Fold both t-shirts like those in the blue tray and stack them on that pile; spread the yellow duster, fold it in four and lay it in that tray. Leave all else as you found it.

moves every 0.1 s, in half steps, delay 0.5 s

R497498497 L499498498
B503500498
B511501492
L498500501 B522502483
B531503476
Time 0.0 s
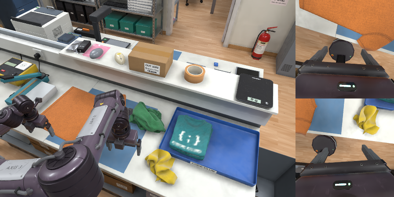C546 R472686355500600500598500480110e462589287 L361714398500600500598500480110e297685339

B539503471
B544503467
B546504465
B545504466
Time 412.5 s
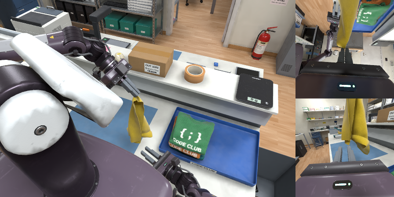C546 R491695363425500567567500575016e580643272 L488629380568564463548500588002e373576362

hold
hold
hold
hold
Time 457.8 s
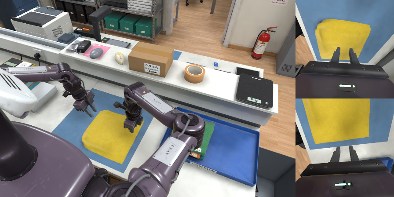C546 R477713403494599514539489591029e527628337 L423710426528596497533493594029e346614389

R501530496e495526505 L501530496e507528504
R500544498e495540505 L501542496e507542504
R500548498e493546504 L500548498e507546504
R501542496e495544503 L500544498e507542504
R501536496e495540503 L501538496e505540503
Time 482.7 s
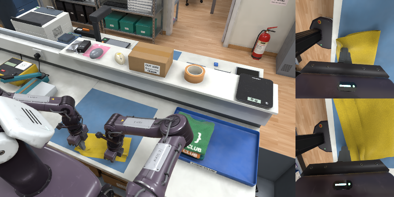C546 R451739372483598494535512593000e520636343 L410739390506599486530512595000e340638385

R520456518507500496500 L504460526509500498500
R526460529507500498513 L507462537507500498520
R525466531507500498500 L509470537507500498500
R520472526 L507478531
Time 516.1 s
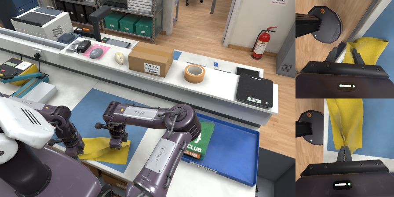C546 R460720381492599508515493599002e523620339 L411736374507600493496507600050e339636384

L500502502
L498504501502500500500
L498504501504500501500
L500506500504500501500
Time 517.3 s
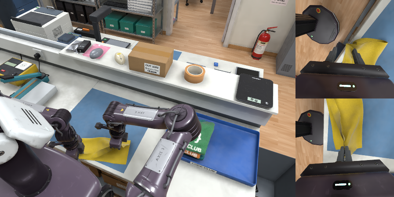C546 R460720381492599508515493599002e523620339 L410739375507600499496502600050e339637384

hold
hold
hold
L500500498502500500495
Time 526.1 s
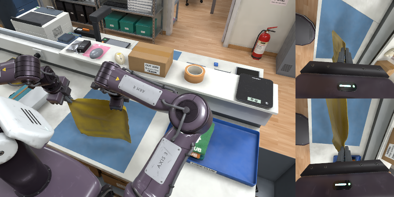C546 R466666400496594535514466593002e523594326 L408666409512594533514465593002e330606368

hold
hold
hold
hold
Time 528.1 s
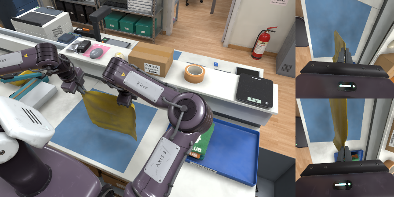C546 R476667405502595532530469590002e522593325 L421667424517595527530469590002e341600374

R493538463496504501500 L493536469495502503500
R490540458493502502500 L491538465493502502500
R488536460493502504500 L489536464493502502500
R487532462493500504500 L487534462493500504500
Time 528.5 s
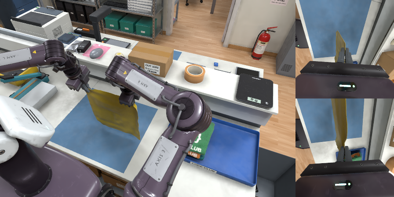C546 R479669406502596528537473589002e522593326 L424669428517596523537472589002e346599377

R486530459493500502500 L485532461493500504500
R484532459493500502500 L483530461493500504500
R484532459491500504500 L482530458493500504500
R483530461491500504500e503510505 L482530458493500504500
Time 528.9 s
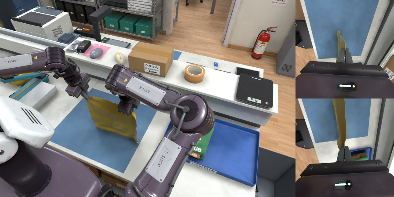C546 R477677399501597524539477589002e524596327 L423677422516597518539477589002e345602378

R485530461493500502500 L481530460493500504500
R485528461493500502500 L483530461493500504500
R485530461493500504500 L485530461493500504500
R485532461491500504500 L485530461491500504500e498506501
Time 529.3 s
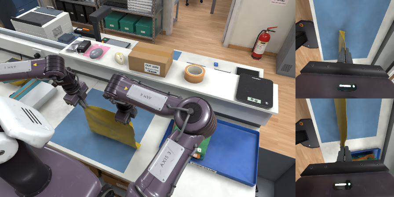C546 R473684390499598519540483590002e527600327 L419684414513598513540483590002e342605378

R485532461491500504500 L483532461491500504500
R486532459491500504500 L483532461491500504500
R486534457491500504500 L483534461491500504500
R486532459491500504500 L483532461491500504500
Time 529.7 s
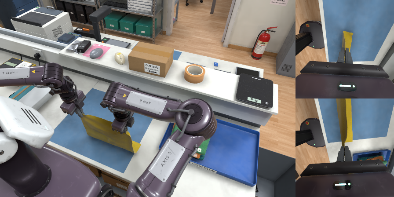C546 R469691382496599513540489591002e528602328 L415691406511599507540489591002e339608378

R485530463491500504500 L485530463493500504500
R488528466491500504500 L488526466493500504500
R490524468493500504500e501512504 L489524470493500504500
R492520475495500503500 L490518475495500505500
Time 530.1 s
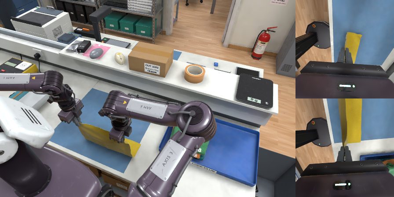C546 R466699374493600507540497592002e529606330 L412699398508600500540496591002e338610378

R495514480496500501500 L493514480495500503500
R497508487 L497506489
hold
hold
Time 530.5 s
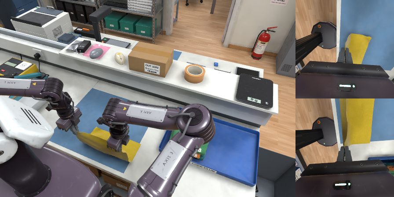C546 R463705367490600500540504592002e530611331 L409705390505600494540503591002e337614378

hold
hold
hold
hold
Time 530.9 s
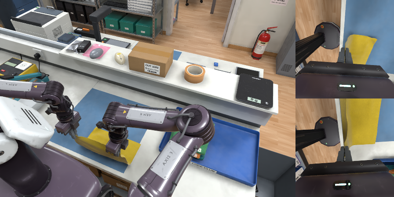C546 R461708364489599497540507591002e530613332 L407708387504600491540506591002e337615379

R505500503498500501500 L503500505498500501500
R511502513495500503500 L509502513
R515504520495500503500 L513504520495500503500e532488519
R517506523493500502500 L515506522493500504500e540484521
R518510525491500502500 L518508527493500504500
R518510527491500504500 L517510529493500504500
R517510529493500504500 L517510529491500504500
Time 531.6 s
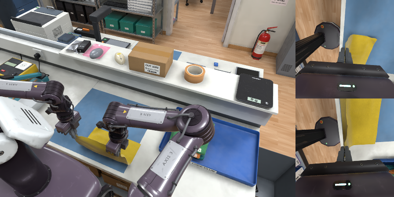C546 R462708364489599497540507591002e530613332 L408708388504600491540507591002e337615379

R517512529493500504500 L515512529491500504500
R518514527491500504500 L515512529493500504500
R516514527491500502500 L515514529493500504500
R516518527493500502500 L515516529493500504500
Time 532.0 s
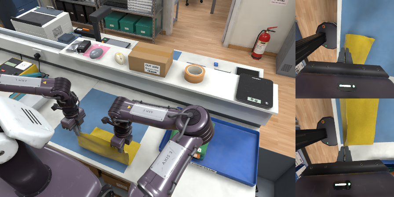C546 R465710370487599491540513591002e529614333 L411710394501599486540513591002e344612383

R515520529493500504500 L513520528493500504500
R513522528491500504500 L514522526493500504500
R514526526491500502500 L512524526493500504500
R512526524493500502500 L512526526493500504500
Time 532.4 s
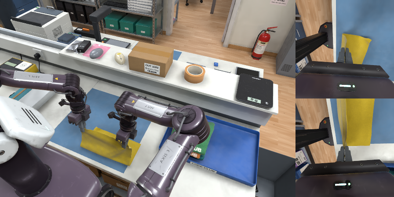C546 R469713377483597485539521590002e527617336 L414713401498598479539520590002e354613388

R513528522493500504500 L512526524493500502500
R513530520493500504500 L511530521493500502500
R512532519493500502500 L510532519493500504500
R510534517496500501500 L508532517495500503500
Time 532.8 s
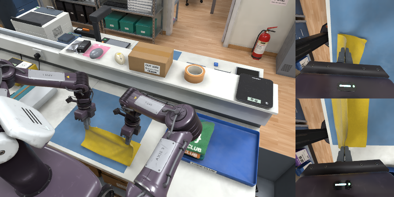C546 R472717384481596478538528588002e522621340 L418717408495596472539527588002e364615392

R509534515498500501500 L508532517498500501500e539542508
R507532512 L507532514
R506532510 L506534510
R506534508 L504532509
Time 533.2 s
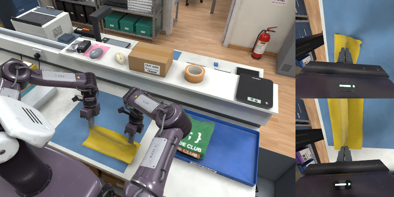C546 R474724390478593472538534586002e516626345 L420724414493594467538533586002e374619395

R505532505500500500500 L504530507
R505526503 L505526505
R504518501 L503518503
R503510497 L500508500
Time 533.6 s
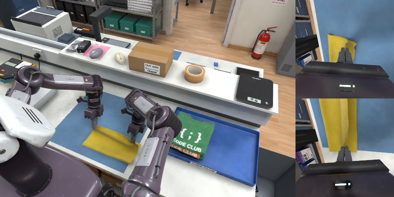C546 R476731394477592470537537585002e509632348 L422731417492593463537537585002e382627397

L499502496
hold
hold
hold
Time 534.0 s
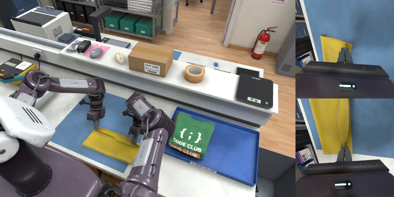C546 R477739397477592470537537585002e504637349 L423739420492593464537537585002e386632397

R501498494500500500514 L500498498500500500514
R501498494500500498520 L499496496502500500520
R503496497505500497500 L499496496504500499500
R502496499507500498526 L500496500507500498526
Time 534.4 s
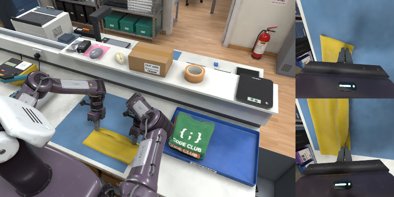C546 R477740397477592470537537585002e504639350 L423740421492593464537536585002e386633397

R505496503511500497500 L505496505511500497500
R506496508514500493500 L508496510514500493500e479502501
R508496510514500493500 L507496512514500493500e479504501
R507498512512500495500 L507496512512500495500e485508502
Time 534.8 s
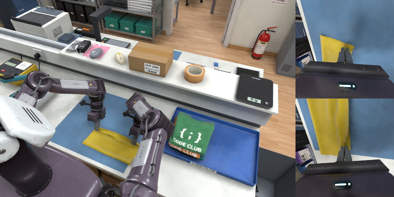C546 R477740397478593470537536585002e504638350 L423740420492593465537536586009e386632397

R508498510511500497500 L507496512512500495500e490508499
R508498508509500496500 L506498510509500496500e491508502
R509498506507500496500 L507498506507500498500e500506502
R507498504505500497500 L503498503505500497500e500504500
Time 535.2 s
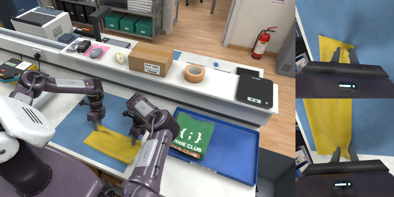C546 R478740399481596479539527588028e509636348 L424739423496596473538527588028e381631397

L501498502e504502501
R500498498502500500500 L500498498502500500500e508506500
Re493496502
hold
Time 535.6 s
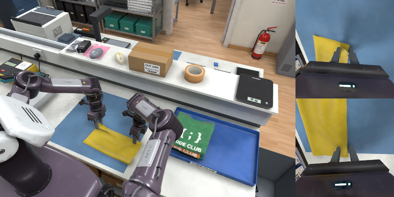C546 R480740402484598486539520590028e511635347 L425739426499598480539519590028e377632397

hold
R500486494502500499500 L497486495502500499500
R500470492507500498503 L498472493507500498503
R499464489509500496500 L498464491509500496500
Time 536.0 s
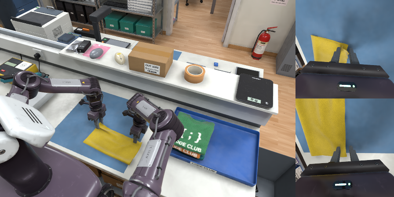C546 R480739403485598488540517590028e512635347 L426739426500598482539517590028e376632397

R495466486509498496500 L498466491509500496500
R494472484510494494500 L500472494507494498500
R493478480508488492500 L503478497506488500500
R490482475509482490500 L506482500508482502500
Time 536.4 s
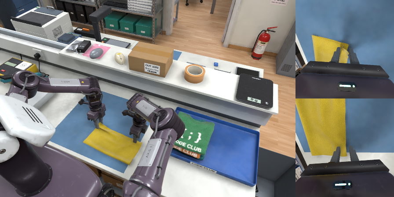C546 R480738403486598489540516590028e512633347 L425737426500599483540515591028e375632397

R487484470509476488503 L507484498510476502503
R484486465508472486500 L507484496510472502500
R482486466506470485500 L508486494507470504500
R481488468506468485500 L509488496505468503500
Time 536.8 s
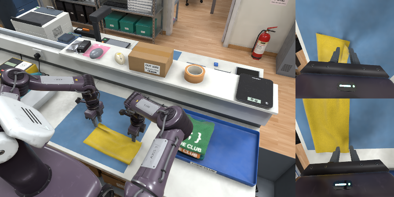C546 R479731400490599496537507593031e518627344 L425731425503599490537509592031e368628395

R483490471507468487500e476474504 L510492494505468503500
R482492475507470487500 L510492494503472505500
R481494477507472487504 L510494492501474504504
R479496478505474489500 L511496490501474502500
